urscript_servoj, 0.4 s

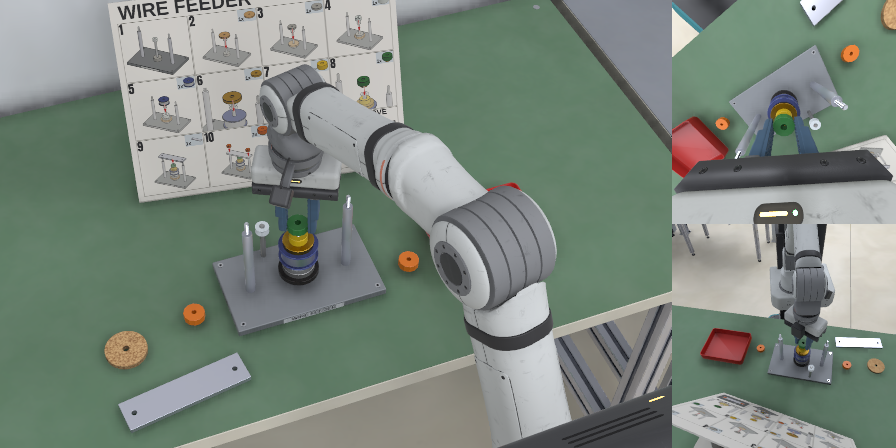R joints 3 21 89 0 69 -141, 599 -30 981, 0 -1 -100, 66 75 -1, 28. Torso joints 371. Camera -191 506 2099, 52 -39 -76, -59 -81 2
servoj([0.0529, 0.3723, 1.5606, -0.0056, 1.2123, -2.4652])
rq_move(190)
set_torso([0.371])

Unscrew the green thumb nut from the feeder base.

servoj([0.0521, 0.3699, 1.5622, -0.0067, 1.2103, -2.9086])
rq_move(213)
